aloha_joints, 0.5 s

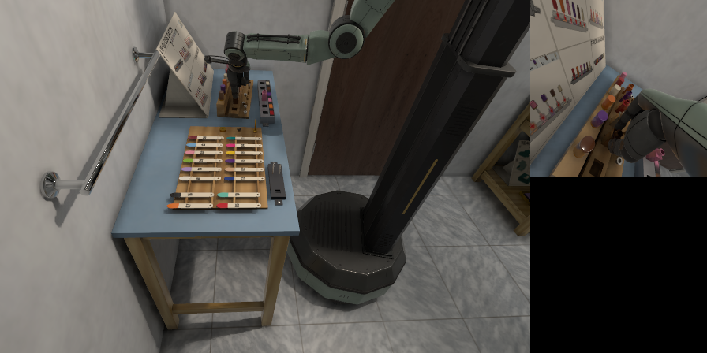R joints 0 18 67 -37 -82 88, 612 -121 828, 0 0 -100, 12 -99 0, 6, tips 19 38 149, 21 73 150, 8 52 89, -13 48 79. Torso joints 785. Base. Camera 328 937 1415, 9 -71 -69, -98 -18 6
[0.002, 0.313, 1.170, -0.649, -1.426, 1.530, 0.05, 0.019, 0.038, 0.149, 0.021, 0.073, 0.150, 0.008, 0.052, 0.089, -0.013, 0.048, 0.079, 0.785, 0.000, 0.000, 0.000]

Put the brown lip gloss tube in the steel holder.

[0.087, 0.235, 1.406, -0.607, -1.532, 1.329, 0.00, 0.020, 0.051, 0.145, 0.023, 0.061, 0.146, 0.008, 0.052, 0.082, -0.013, 0.048, 0.072, 0.785, 0.000, 0.000, 0.000]
